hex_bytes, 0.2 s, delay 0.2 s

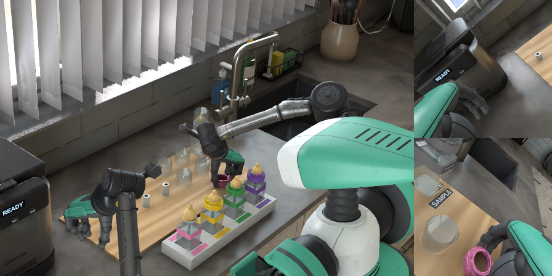R 121 1105 1625, 0 100 1, 65 -1 76, 41, tips 16 18 124, 24 74 125, 6 74 125, -10 40 62, -21 39 57. L -174 908 1092, 1 100 0, 77 -1 -64, 34, tips 15 -22 124, 23 -71 125, 6 -71 125, -10 -40 66, -22 -39 59. Base. Camera 1131, 4 51 86, 100 -7 0

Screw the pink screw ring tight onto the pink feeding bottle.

7F17D963A8018027C6BAA8008008008008008008008008008017FF7EB7F68017F4800800800800800800A59800800800800800800800800800800800800800800800800800800
